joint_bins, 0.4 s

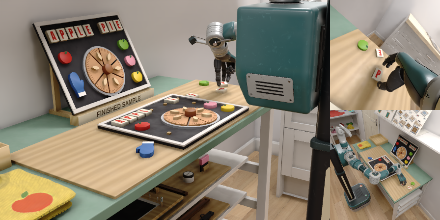R joints 92 77 -106 93 -128 85 -74, 487 -536 57, 0 -2 -100, 11 -99 2, 54, tips 15 12 124, 24 81 126, 7 82 125, -10 40 66, -22 39 59. Torso joints 632. Base. Camera -315 965 480, 56 -77 -30, -81 -58 -2

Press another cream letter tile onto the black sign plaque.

128 128 128 128 128 128 129 144 128 128 128 128 128 128 128 128 128 128 128 128 128 128 128 128 128 128 128
